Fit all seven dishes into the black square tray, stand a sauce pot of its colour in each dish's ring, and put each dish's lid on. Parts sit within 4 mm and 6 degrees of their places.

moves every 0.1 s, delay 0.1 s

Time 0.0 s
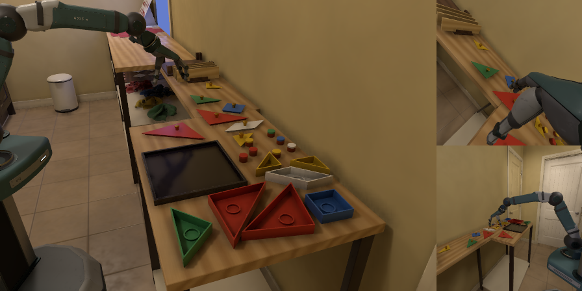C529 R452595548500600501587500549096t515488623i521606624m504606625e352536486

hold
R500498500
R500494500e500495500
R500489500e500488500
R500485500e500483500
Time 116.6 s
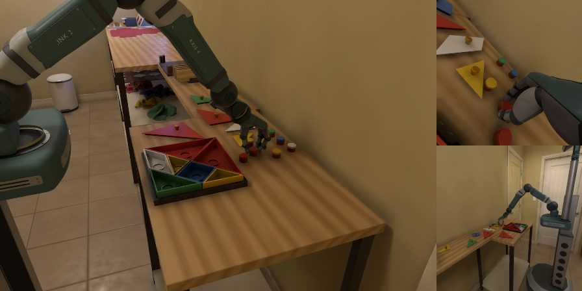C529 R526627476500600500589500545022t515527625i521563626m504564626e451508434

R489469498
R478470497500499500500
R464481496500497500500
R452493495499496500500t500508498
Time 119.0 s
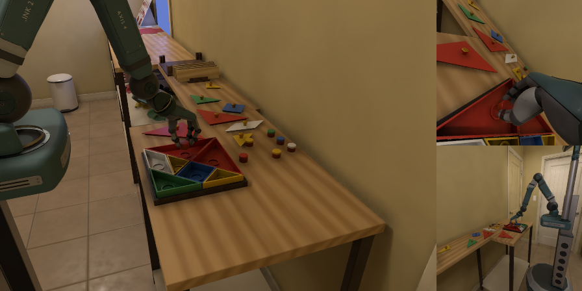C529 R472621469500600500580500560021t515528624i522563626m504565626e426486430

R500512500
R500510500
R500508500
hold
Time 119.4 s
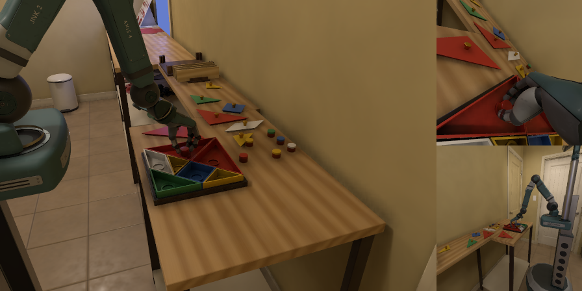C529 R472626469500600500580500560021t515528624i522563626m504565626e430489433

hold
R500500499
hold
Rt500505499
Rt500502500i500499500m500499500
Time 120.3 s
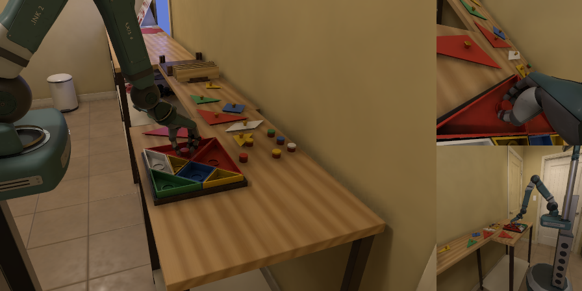C529 R472626469500600500580500560025t515526624i522565626m504566626e430490433

Rt500498500i500506500
Ri500503500
hold
hold
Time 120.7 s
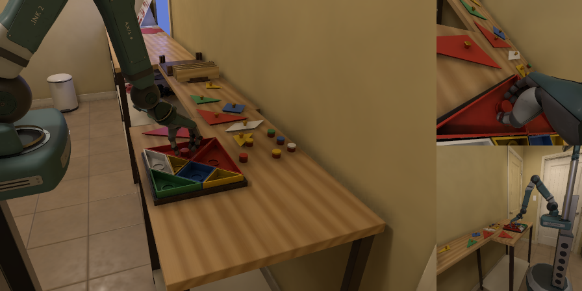C529 R472626469500600500580500560035t515522624i522572626m504572626e430490433

R500488500m500499500
R502477500i499499499
R515479499500502500500
R532488498500505500500
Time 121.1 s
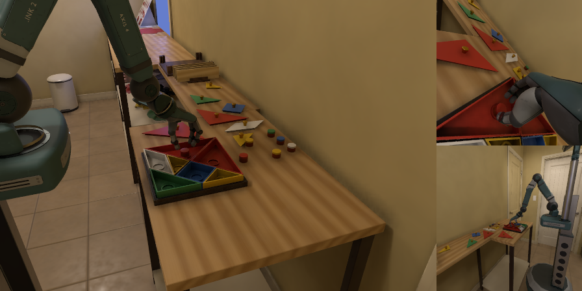C529 R474619469500600500581500559034t515522624i521571625m504571626e426486429

R547495498500507500500
R556499496500508500500
R559500494500508500500
R559500494500507500500
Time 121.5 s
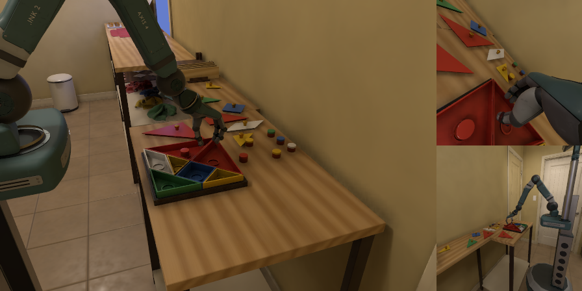C529 R494618468499600500586500550034t515522624i521571625m504571626e432489428

R555500495500506499500
R547500495500505499500
R533504496500503499500
R521507497500502499500
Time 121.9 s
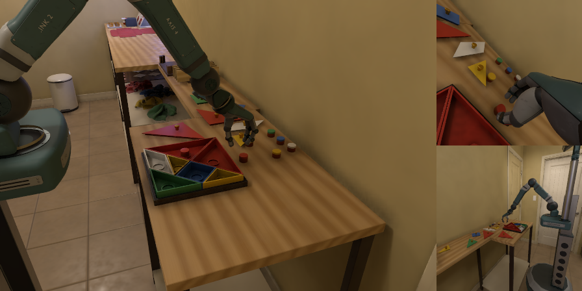C529 R517619467499600500591501542034t515522624i521571625m504571626e443497428

R510506498
hold
hold
hold
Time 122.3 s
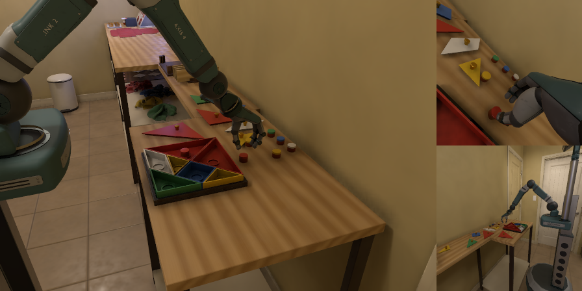C529 R520621467500600500591500542034t515522624i521571625m504571626e445499428

hold
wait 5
R497509499t500496500i500504500m500504499
R494518499
R496521499
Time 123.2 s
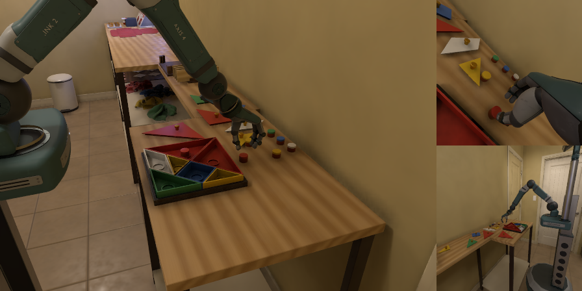C529 R519623466500600500591500542037t515521624i521573625m504573625e447501429

R499519499
R500511500
hold
R499500500
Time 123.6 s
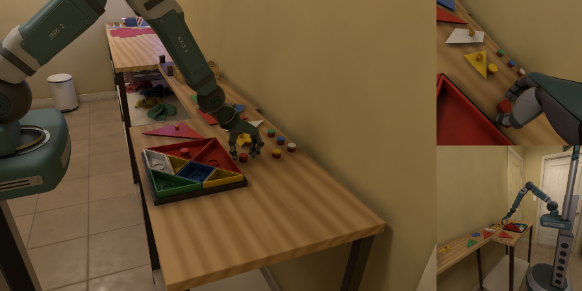C529 R518629466500600500591500542041t515519624i521575625m504575625e449504430

hold
Rt500506500i500496500m500496500
hold
Rt500506500i500496500m500496500
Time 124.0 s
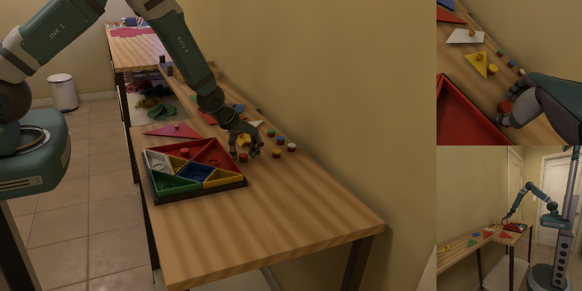C529 R518629466500600500591500542037t515521624i521573625m504573625e449504430

Rt500505500i500496500m500496500
Rt500504500i500496500m500496500
Rt500504500i500496500m500496500
Rt500504500i500496500m500496500
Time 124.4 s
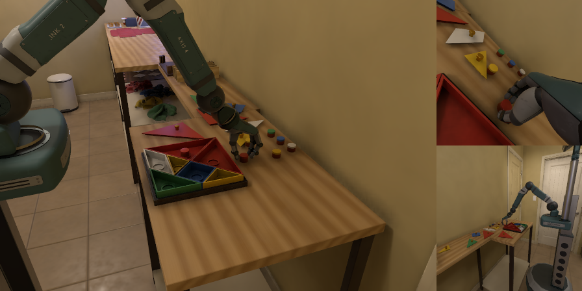C529 R518629466500600500591500542026t515527624i521568625m504568625e449504430

Rt500505500i500496500m500496500
Rt500499500i500501500m500496500
Rt500503499i500499500m501500500
Rt501508498i500496499m501500500
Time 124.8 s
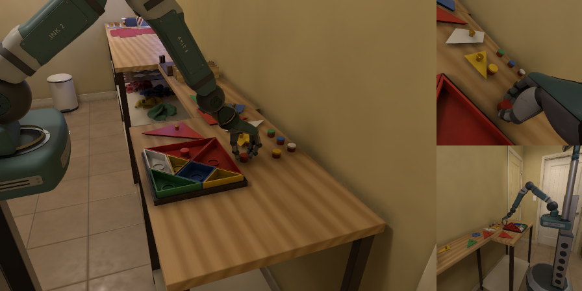C529 R518629466500600500591500542024t515527625i521567625m504565625e449504430

Rt500506498i500497499
Rm500498499
hold
Rt500505499
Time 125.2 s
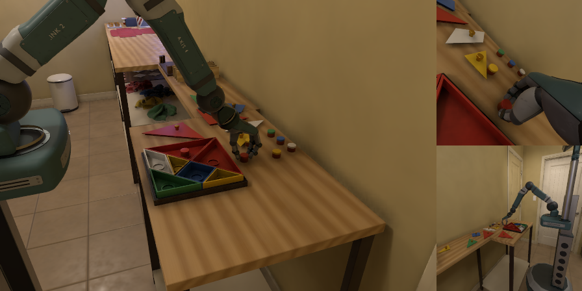C529 R518629466500600500591500542022t515529624i521566625m504566625e449504430

hold
hold
R500489500i500497499
R499477499i500497500
R494470498t501506499
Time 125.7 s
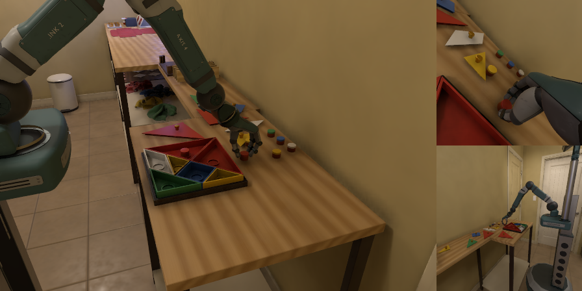C529 R518625466500600500591500542022t515529624i521566625m504566625e446500429

R486470495
R472480491500499500500i500496499
R460491487
R459497487500499500500t500506499m500497499
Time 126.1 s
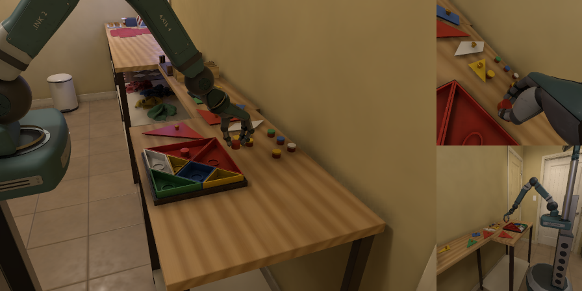C529 R506616462500600500590499543022t516529624i521566625m504566625e437491425

R464501489
R475507493499499501500
R486510496
R494508498
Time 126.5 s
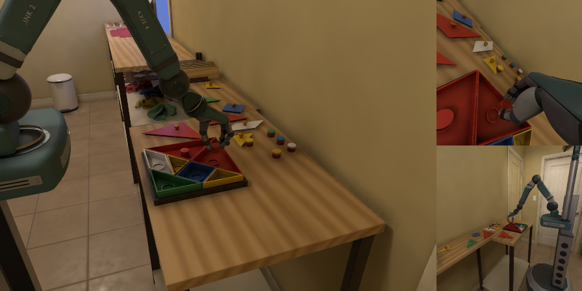C529 R495618458500600500590500544022t515529625i521566625m504566625e433488424

hold
R500500500500500500500
hold
hold
hold
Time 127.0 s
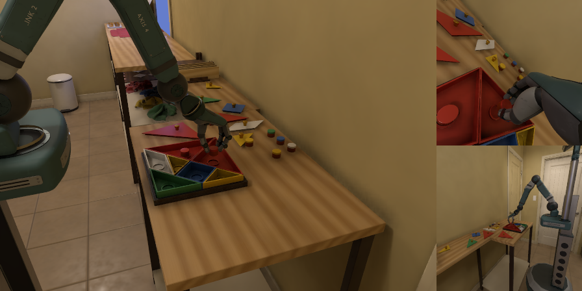C529 R495619458500600500590500544022t515529625i521566625m504566625e433488424

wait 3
R499506499
R498513498
R499514499
R500513499
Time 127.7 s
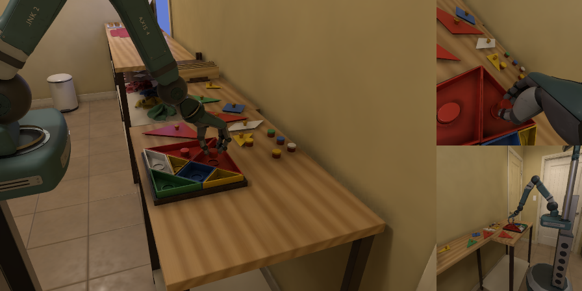C529 R494622458500600500590500544022t515529625i521566625m504566625e436491425

R500510500
R500507500
R500504500
hold
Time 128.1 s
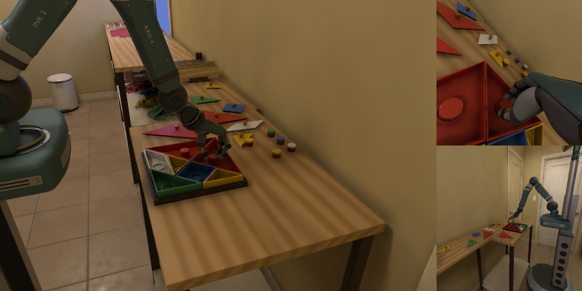C529 R494626458500600500590500544022t515529625i521566625m504566625e439493426

hold
hold
Rt500503499i500498499m500499499
Rt501500500i500499500m500499500
Rt500498500i500502500m500502500
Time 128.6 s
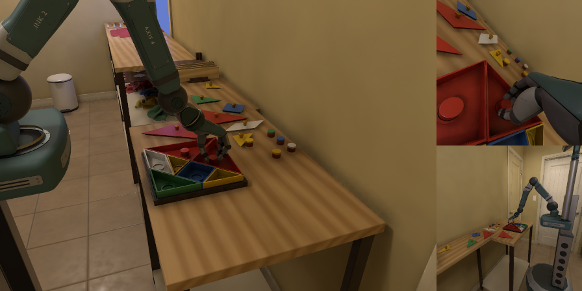C529 R494626458500600500590500544022t515529625i521566625m504566625e439493426

Rt500496500i500505500m500505500
Rt500493500i500506500m500507500
Rt500495500i500503500m500504500
hold
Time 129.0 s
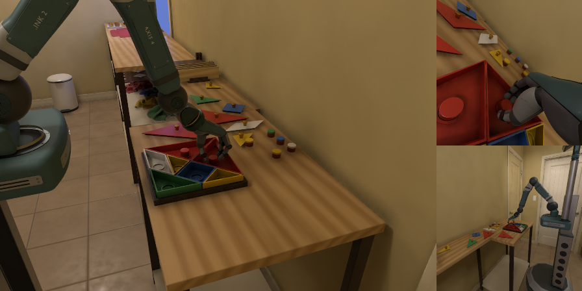C529 R494626458500600500590500544033t516523625i522571625m504571625e439493426

hold
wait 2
R500488500
R502478501
R511480507
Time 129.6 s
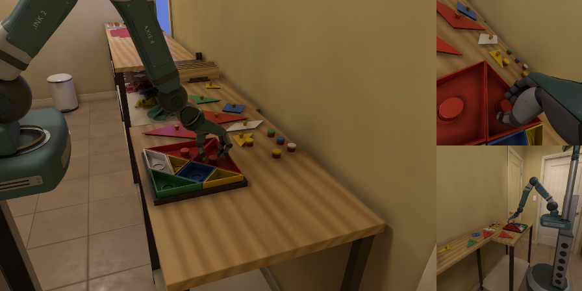C529 R494623458500600500590500544035t516522625i522571625m504572625e435490425

R523487515
R535494523500499500500
R543498528500498500500
R546500530
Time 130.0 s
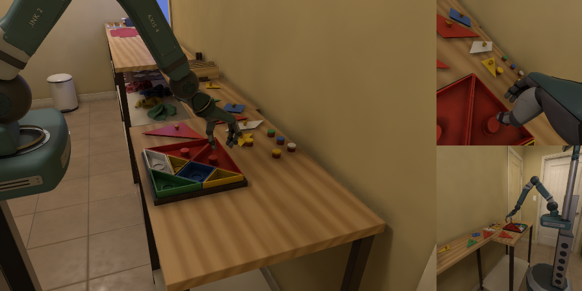C529 R506618465500600500589500545035t516522625i521571625m504572625e439494428

R547500530
R546500530500499499500
R546500531500498499500
R547500531
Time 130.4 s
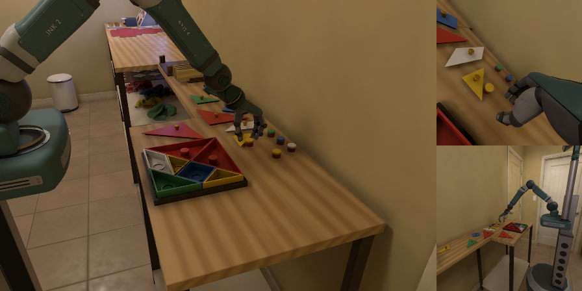C529 R524618477499600500589501546035t516522625i522571625m504572625e446502432

R546500530
R541500527
R536500523501499499500
R525504516
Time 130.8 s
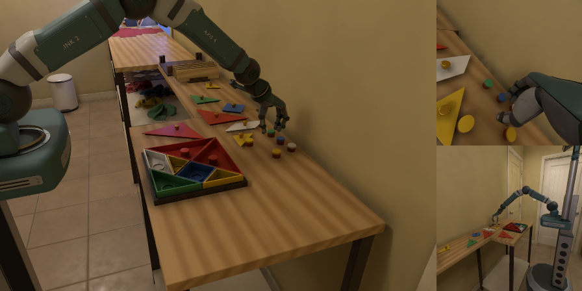C529 R545618492499600500588501548035t516522625i521571625m504572625e457521439

R515508510
R507506505
hold
hold
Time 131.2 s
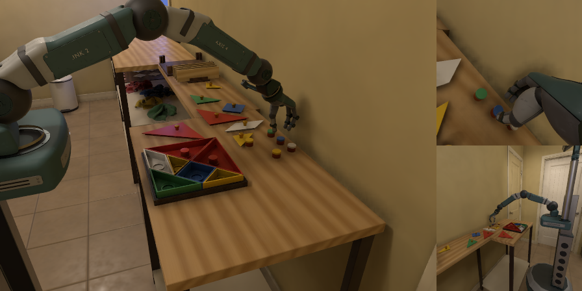C529 R551620496500600500588500548035t516522625i521571625m504572625e459527441

R500500499
R500500499500500500500
R500500500
R500501500t500496500i500504500m500504500
R501510499
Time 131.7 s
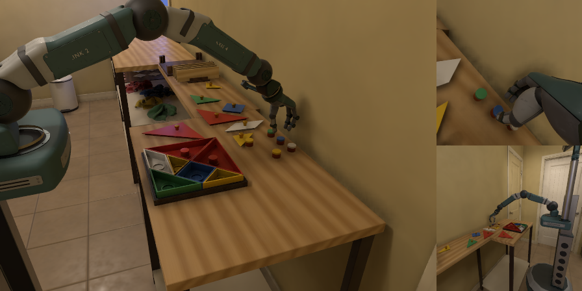C529 R551620495500600500588500548035t516522625i522571625m504572625e459527441

R501518497m500503500
R501520498
R500518499
R500511500
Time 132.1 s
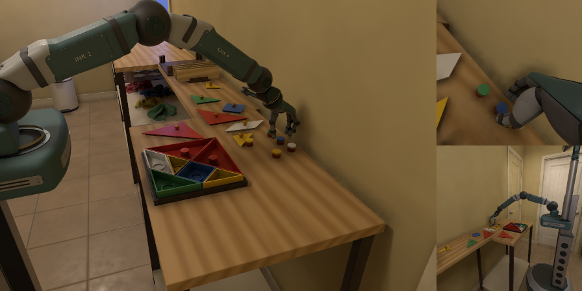C529 R551628495500600500588500548042t515518625i522575625m504576625e461532441

R500503500
hold
hold
Rt500507500i500495500m500496500
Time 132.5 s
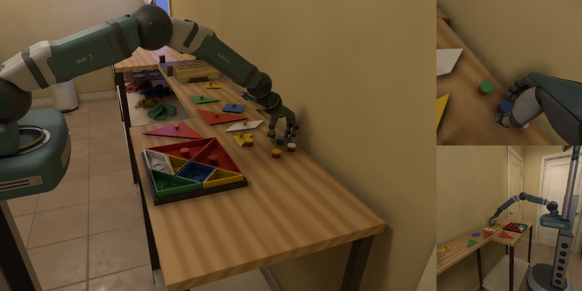C529 R551629495500600500588500548042t515518625i522575625m504576625e461532441

hold
Ri500495500m500496500
Rt500505500i500495500m500496500
Rt500505500i500495500m500496500
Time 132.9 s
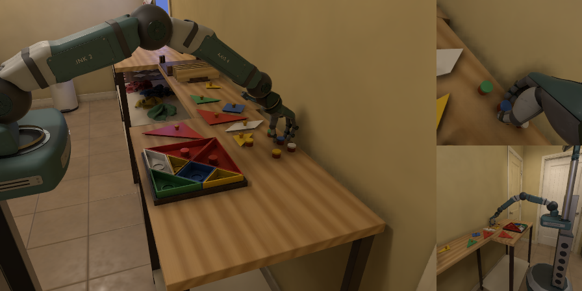C529 R551629495500600500588500548030t516525625i522569625m504571625e461532441

Rt500505500i500495500m500496500
Rt500505500i500495500m500496500
Rt500500499i499500500m500496501
Rm500495500
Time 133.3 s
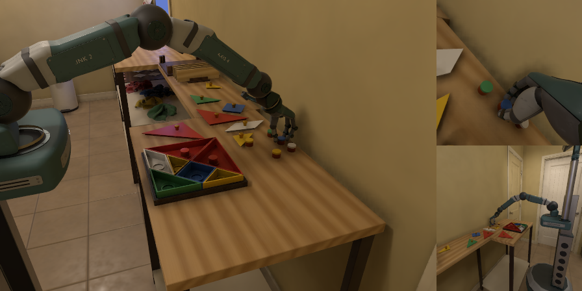C529 R551629495500600500588500548023t515528625i521566626m504566626e461532441

Rt500505499i500496499m500500499
Rt500510498i500494499m500500499
Rt500508499i500496499m500501499
Rm500499500
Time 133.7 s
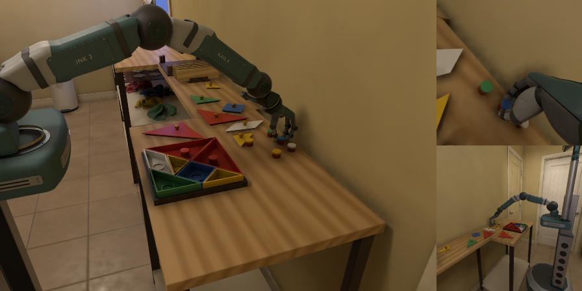C529 R551629495500600500588500548022t515529624i521565626m504567625e461532441

Ri500496499
hold
Rm500498499
Ri499495499
R500498500
R500488500t501507499
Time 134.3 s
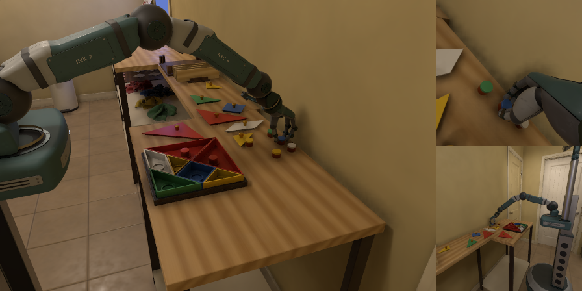C529 R551629495500600500588500548022t515529625i521565626m504566625e461532441

R499476499
R492469493500501500500
R484470486t501507498
R473480477500501500500i500494499
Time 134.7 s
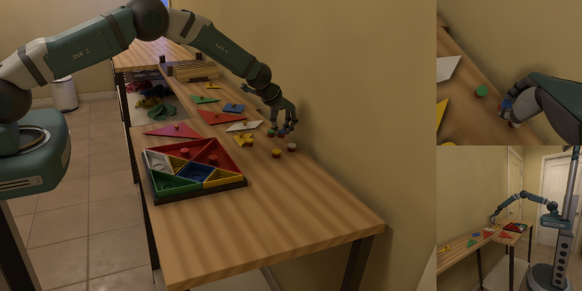C529 R550621494500600500588500547022t515529625i521565626m504566625e459525440

R463493470500502500500t501508498
R459499466
R458500466499502501500
R458500466499502501500
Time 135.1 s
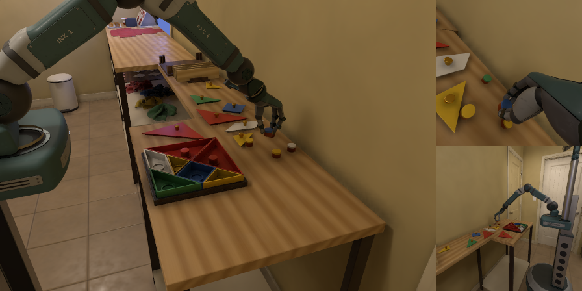C529 R535616482501600501589499546021t515530625i521565626m504566625e450507434

R458500465500502501500
R458501465500503501500
R459501466500503501500
R459501465499503501500
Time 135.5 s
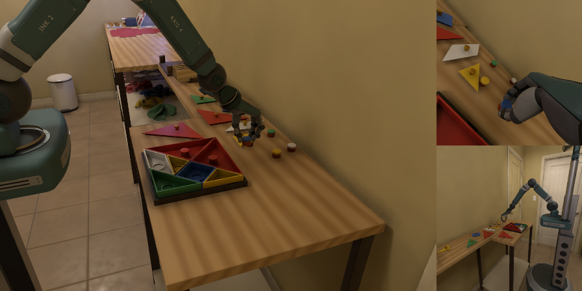C529 R517616466501600501591499542021t515530625i521565626m504566625e441495427

R459500465499503501500
R459500465500504501500
R459500466500504501500
R462501468499504501500
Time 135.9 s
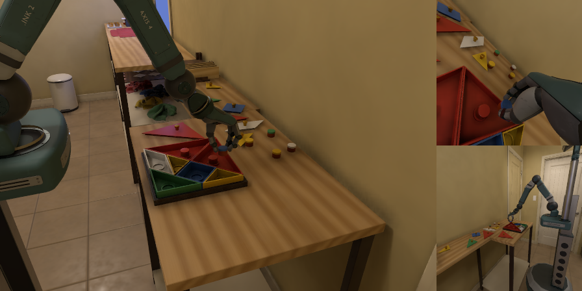C529 R497616449501600501593499536021t515530625i521565626m504566625e430485418

R467502471499503501500
R477506480499503501500
R488510489
R496508495500501500500
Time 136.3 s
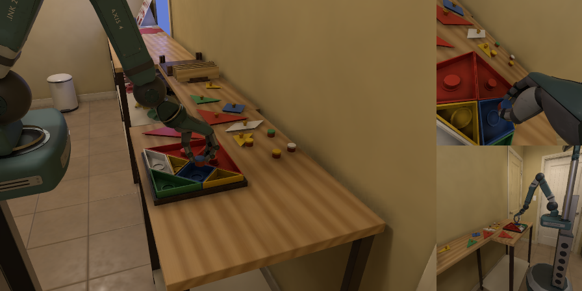C529 R485617440500600500595500533021t515530625i521565626m504566625e427483415

R499503498
hold
Rt502507498i499494498
hold
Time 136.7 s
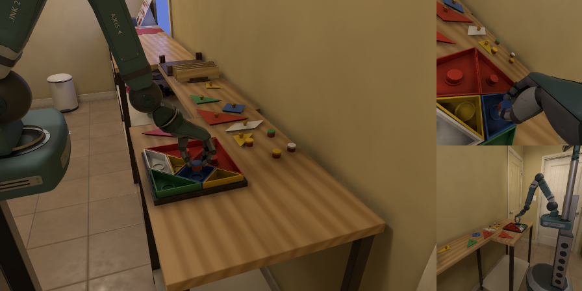C529 R483619438500600500595500532021t515530625i521565626m504566625e428484416

hold
hold
hold
hold
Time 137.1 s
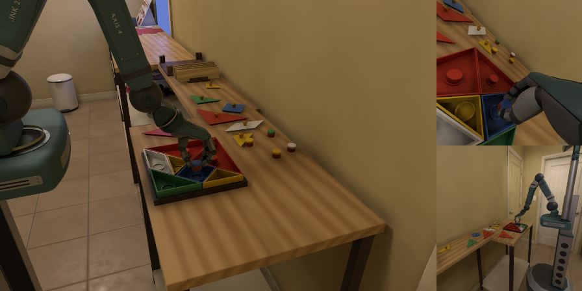C529 R483619438500600500595500532021t516529625i521565626m504566625e428484416

R499506499
R498512498
R499514499
R500513500
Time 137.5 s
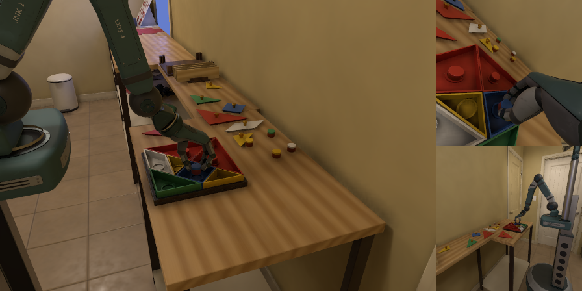C529 R483623438500600500595500532021t516529625i521565626m504566625e432486417

R500510500
R500507500
R500504500
hold
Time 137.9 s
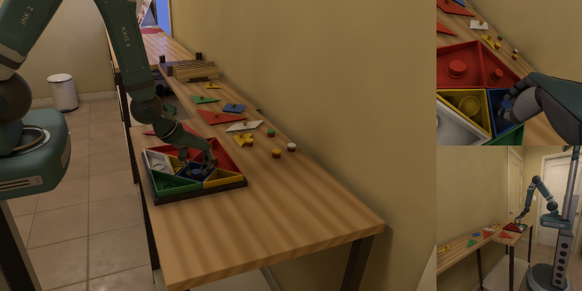C529 R483626438500600500595500532021t516529625i521565626m504566625e436488418

hold
Rt500505499i500495499
Rt500502500i500498500m500499500
Rt500499500i500501500m500501500
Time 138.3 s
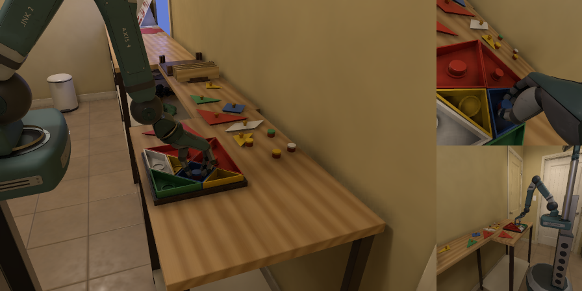C529 R483626438500600500595500532022t516529625i521565626m504566625e436488418

Rt500497500i500503500m500504500
Rt500496500i500504500m500505500
Rm500503500
Rt500497500i500502500m500500501
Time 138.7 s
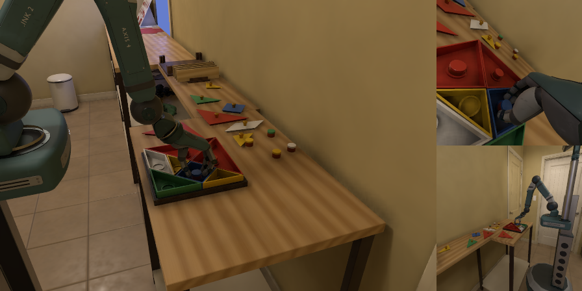C529 R483626438500600500595500532030t516525625i521569626m504570625e436488418

Rm500499500
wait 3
Rm500501500
hold
hold
R499489500
R501479501
